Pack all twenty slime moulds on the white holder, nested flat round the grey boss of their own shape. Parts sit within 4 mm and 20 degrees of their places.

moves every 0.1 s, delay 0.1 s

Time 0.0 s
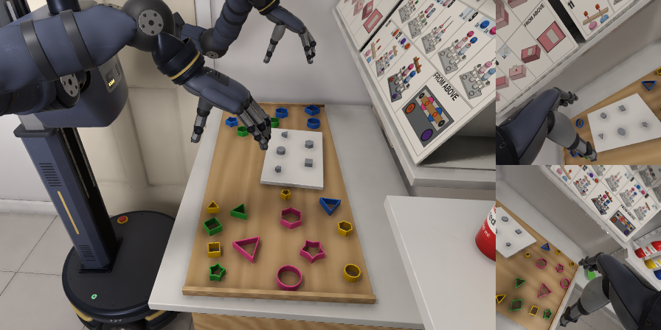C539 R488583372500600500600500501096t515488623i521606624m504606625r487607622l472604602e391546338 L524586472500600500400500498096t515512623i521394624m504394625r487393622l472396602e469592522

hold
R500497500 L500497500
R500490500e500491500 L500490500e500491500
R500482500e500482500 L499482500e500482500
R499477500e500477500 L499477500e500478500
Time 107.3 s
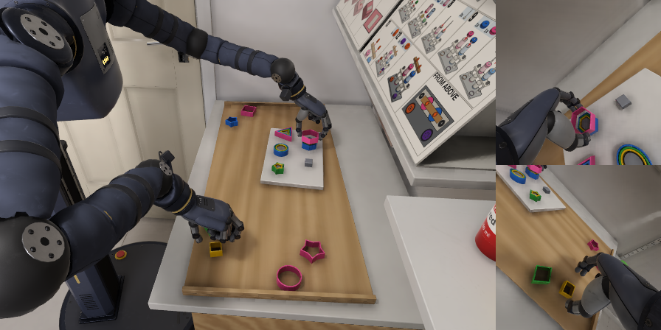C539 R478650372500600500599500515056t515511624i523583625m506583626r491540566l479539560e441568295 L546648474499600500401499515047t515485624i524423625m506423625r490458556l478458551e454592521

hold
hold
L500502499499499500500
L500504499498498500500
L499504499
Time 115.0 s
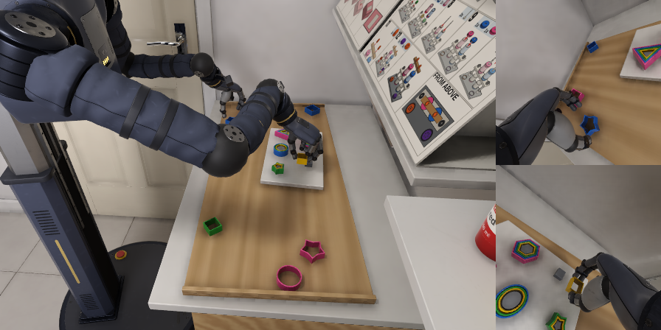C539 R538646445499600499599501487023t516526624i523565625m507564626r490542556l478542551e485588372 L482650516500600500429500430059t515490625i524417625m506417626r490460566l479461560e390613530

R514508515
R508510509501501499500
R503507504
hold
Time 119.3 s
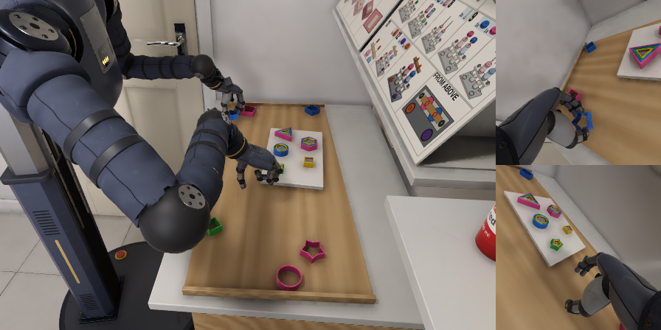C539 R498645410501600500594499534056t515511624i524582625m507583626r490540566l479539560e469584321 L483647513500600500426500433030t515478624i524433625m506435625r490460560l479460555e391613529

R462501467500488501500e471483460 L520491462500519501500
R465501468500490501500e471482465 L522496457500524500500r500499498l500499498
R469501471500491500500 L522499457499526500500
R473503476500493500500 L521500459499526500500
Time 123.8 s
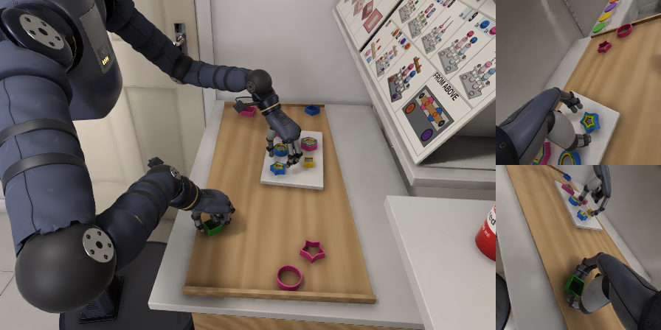C539 R474659389500600500584500554034t515520624i524570625m507570625r490540566l479539560e448578301 L521647444499600499424500565056t515490625i524419625m506419626r490460559l478459553e443609511

Rt500500499i500495500m500499500 L516496541500487501500r500499504
Rt500502499i500499500m500498499 L519500546500484500500l500500502
R500498500t500507499i500499500m500497499r500500499l500501499 L519500547500483500500r500499503
R500490500t501513498i499498499m499495498r500500497l501500497 L519500548501481500500r500500502
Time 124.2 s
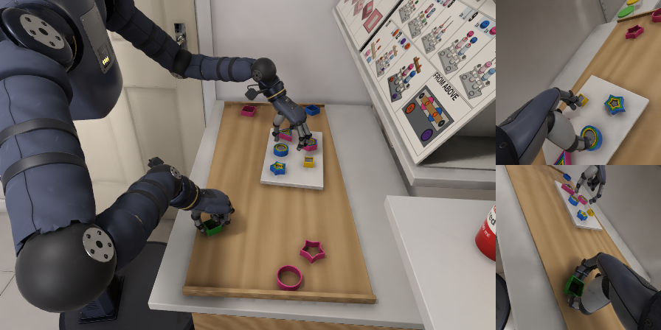C539 R474658389500600500584500554032t515520624i524568626m507568625r490540566l479539560e448577301 L528645462499600498412499548063t515492625i524415625m506414626r490459564l478460557e441607517

R501481500t501514498i499495499m499494498l501500497 L519500548501480499500l500500502
R504474504499501500500t501512498r500500497l501500497 L519500548501479499500r500501501
R509473509499502500500i500494498m500493498r500500497l501500497e512493503 L519500549501478500500
R520480518500504500500r500500497e522502513 L520500548501478500500l501501501
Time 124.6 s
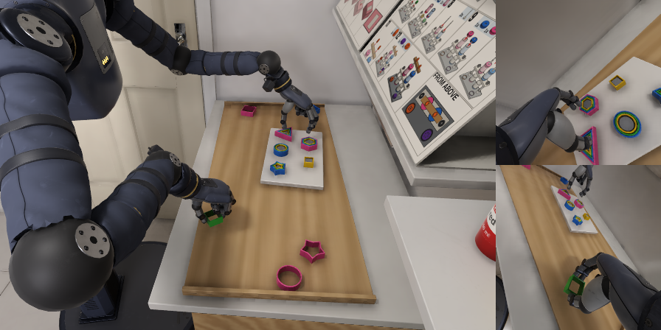C539 R477648391501600500585500553030t515522624i524568626m506568625r491540562l479539556e450574301 L538645487499600499401499513063t515492625i524415625m506414626r490460566l478460559e440605521

R531490528500507501500r500500497l500500498e531513525 L520501548501478500500
R537496533500510501500e535518534 L520500548501479500500
R539499535500512500500i499495499r499501497l500501498e533519538 L520500548501479499500
R538500535500512499500e531517541 L519500548501480499500
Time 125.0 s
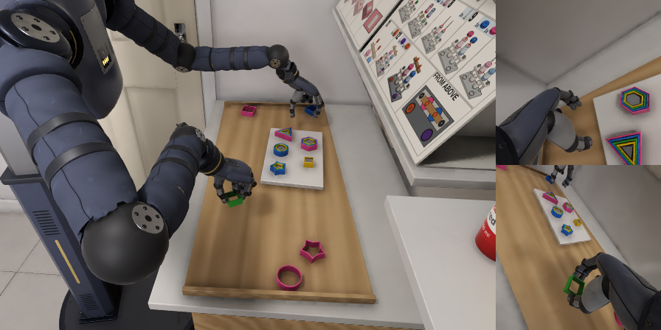C539 R492645404499600500592501540030t515522624i524568625m506567625r490540559l479539553e465581315 L547645508500600499402499480063t515492625i524415625m506414626r490460566l479461560e444602521

R538499535500513499500 L518500547501481500500
R539500535500514500500r500501499l500501499 L518499543501483500500
R539500535500514500500 L517500539501486499500
R539499535500514499500 L514503533501489499500
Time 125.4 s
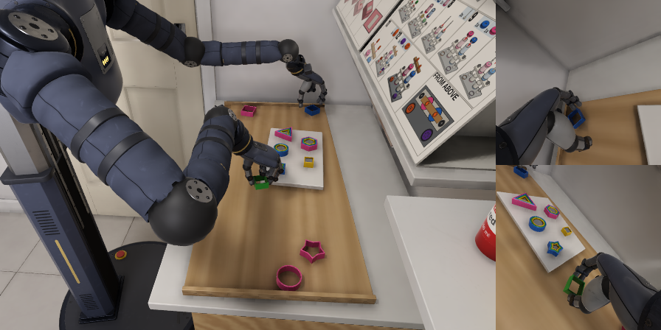C539 R509645420499600500598501520030t515522624i524568625m506567625r490541557l479541552e476587334 L555645528500600499410499456063t515492625i524415625m506414626r490460566l479461560e452597519

R538499535500514499500t500512498r500502499l500501499e518505549 L511505527500491500500
R538500534500513499500e516501549 L507508518500494500500
R538500534500513499500e512501550 L504511511501496499500
R535500532500511499500e509499548 L502508504
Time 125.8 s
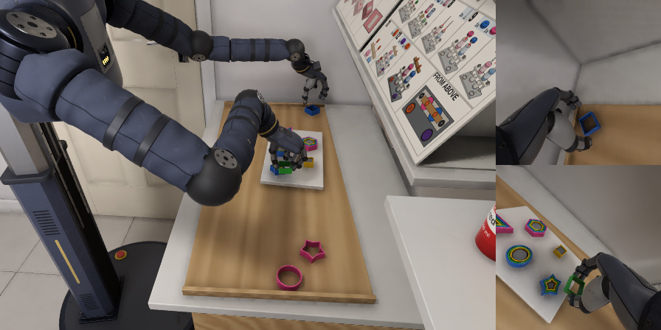C539 R525646434499600500600501502030t515522624i524568625m506567625r490543556l478542551e482589351 L558648536500600499415499447063t515492625i524415625m506414626r490460566l479461560e457593517

R532499529500509499500
R528500524500507499500
R523502520500506499500
R517506514500504499500
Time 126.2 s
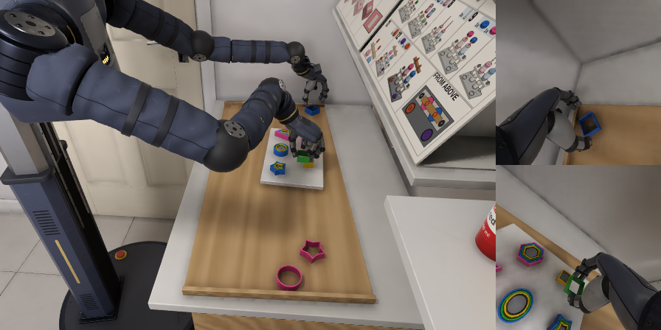C539 R538646446499600500599501489030t515522624i524568625m506567625r490543556l478542551e485588371 L558650537500600500416500446063t515492625i524415625m506414626r490460566l479461560e458592516

R511508509500502499500
R506505504
hold
hold
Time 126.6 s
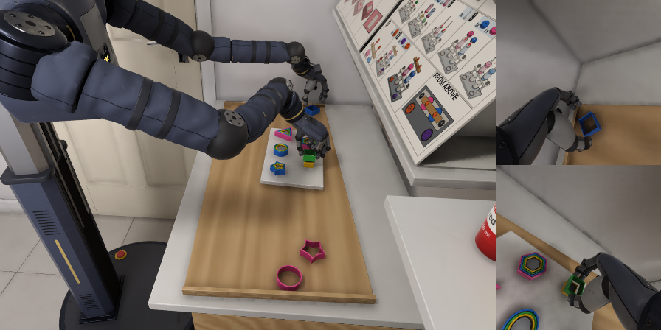C539 R542648450500600499599500486030t515522624i524568625m506567625r490543556l478542551e484587380 L558650537500600500416500446063t515492625i524415625m506414626r490460566l479461560e457592516

hold
R500503499501500500500
R500504499501499500500
R501504499
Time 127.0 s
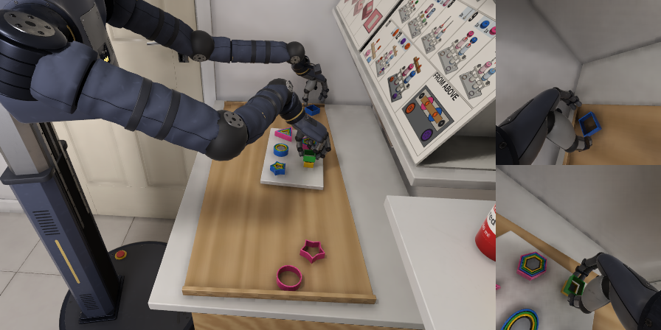C539 R542649449500600500599500486030t515522624i524568625m506567625r490543556l478542551e484588380 L558650537500600500416500446063t515492625i524415625m506414626r490460566l479461560e457592516

R500504500
R500506500
R500508500
R500509500
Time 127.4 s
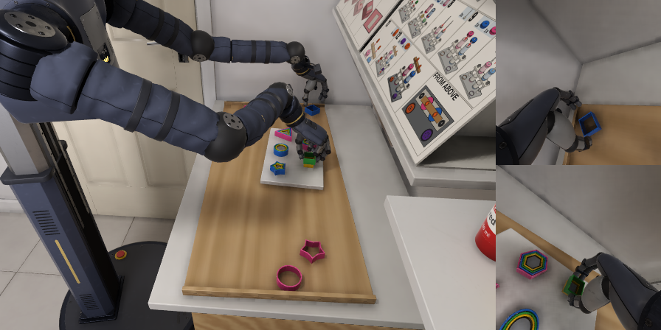C539 R543652449500600500599500486030t515522624i524568625m506567625r490543556l478542551e483589380 L558650537500600500416500446063t515492625i524415625m506414626r490460566l479461560e457592516

R500509500
R499507500
R499504500
hold
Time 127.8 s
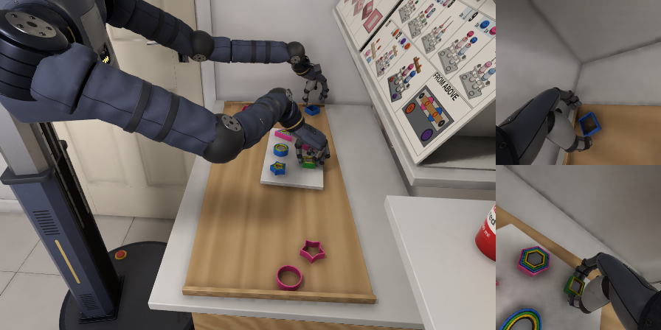C539 R543655449500600500599500487030t515522624i524568625m506567625r490543556l478542551e483590381 L558650537500600500416500446063t515492625i524415625m506414626r490460566l479461560e457592516

hold
Rt500506499i500497500m500497499 L500509500t500496500i500505500m500505500
R500500500t500499500i500499500m500499500 L500518500
Rt500498500i500501500m500501500 L500520500t500496500i500505500m500505500
R500498500t500498500i500503500m500503500 L500517500t500496500i500505500m500505500
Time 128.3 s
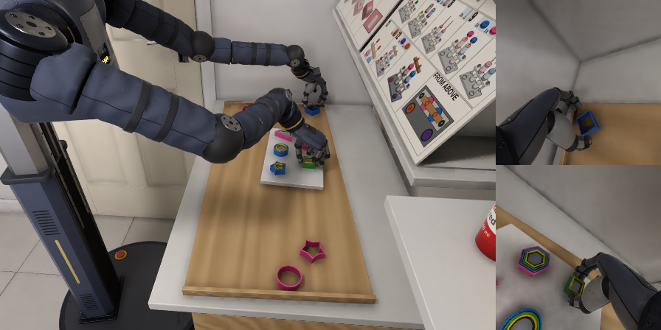C539 R543655449500600500599500486032t515520625i524568625m506568626r490543556l478542551e483590381 L558655537500600500416500446056t515489625i524419625m506418626r490460566l479461560e459592514

R500490500t500497500i500505500m500504500 L500510500t500496500i500505500m500505500
R499481498t500493500i500508500m500510500r500499502l500499501e507491493 L500503500500499500500t500496500i500505500m500506500
R497479488t500486500i500515500m500517500r500497503l501497503 Lt500496500i500505500m500506500
R495481476t500485500i500518500m500519500r500498506l500499504 Lt500496500i500505500m500506500
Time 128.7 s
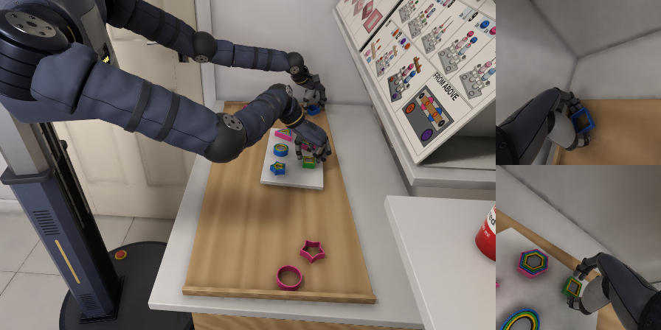C539 R542650449500600501599500487041t515517625i524573625m506573626r490542556l478542551e484588379 L558659537500600500416500446047t515485625i524424625m506424626r490460566l479461560e460592513

R491489463500499501500r500499504l500499503 Lt500495500i500505500m500506500
R488497453500498501500r500500503 Lt500495500i500505500m500506500
R487501447500498500500r500500502l500500503e493500444 Lt500498499i499501500m500501499
R487500446500498500500r500500502e491495444 L500497500t500493499i499502500m500502499l500500499
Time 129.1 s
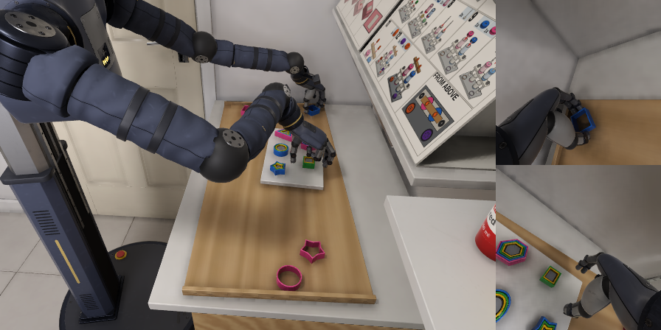C539 R539645434500600500599500488073t515503625i524591625m506591626r490540562l478540555e484588361 L558659537500600500416500446039t515483625i524429626m506429626r490460566l479461560e460592513

R486500447500498501500r500500502l500501503 L500490500t501488498i499503499m500504498r500500497l500500497
R486500447500498501500r500500502l501500502 L499482500t501487498i499505499m500506498l501500497
R487500446500498500500r500500502 L498475496500501500500r500500497
R487500446499498500500e478487452 L497472489500502500500t501488498i500507499m499507498r500500497l501499498
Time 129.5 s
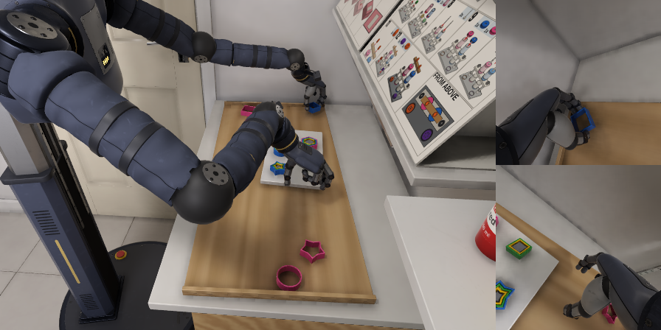C539 R532645407500600501600500491074t515502625i524591625m506592626r490540565l479540559e475585331 L558653537500600500416500446037t515481624i523429626m507429625r490460563l479461557e457593516

R487500446499498500500l500499501e476483454 L495479474500505500500l501500498
R487500447500498501500e473482456 L493489461500508501500r500500497l500500498e489510502
R487501447500498501500e470481458 L492497452500510501500m500507498r500500497l500500498e490512499
R488500447500498500500e468480462 L492499450500511500500
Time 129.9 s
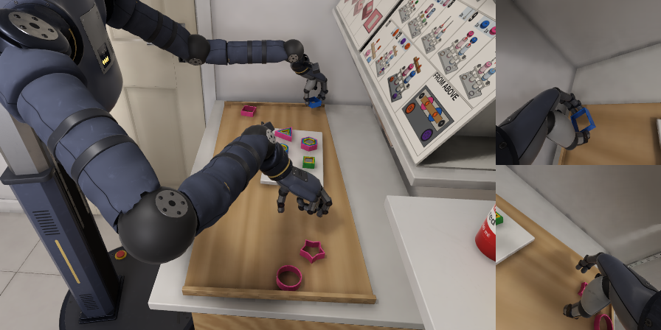C539 R526645383500600500600500494074t515502625i524591625m506592626r490540566l479539560e463577311 L556645523500600500411500454037t515481624i524430626m506430625r490460560l479461554e453597517

R488500449500498500500e468478466 L491500449500512500500t500487498r500499498l500499498
R488500454 L491500449499513500500
R490502461500499500500 L491501449499514500500
R492505468 L491500450500514500500r500499499l500499499
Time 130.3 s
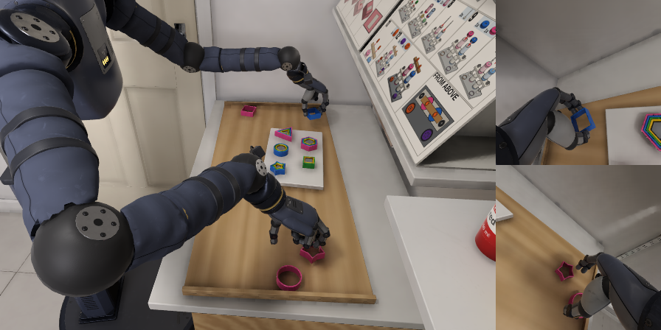C539 R521645363500600500600500497074t515502625i524591625m506592626r490540566l479539560e453570301 L552645503500600500405500469037t515481624i524430626m506430625r490460558l479460552e450602514

R495510478 L491500450500514501500
R497512487 L491500449499514501500
R499508494 L491500450499514500500t501487498r499499499l500499499
R500502498500499500500 L491500451500513500500
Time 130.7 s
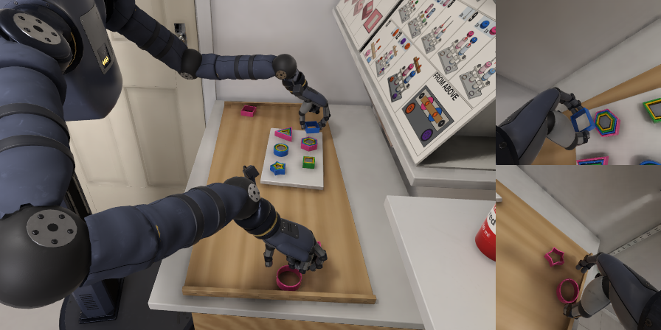C539 R518649353500600500600500498074t515502625i524591625m506592626r490540566l479539560e447567297 L548645481500600500400500490037t515481624i524430626m506430625r491459557l478459551e450605509

L492500454500511500500
L492500459500509500500r500498499
L493501464499507500500e504500489
L495503470499506500500e504500490
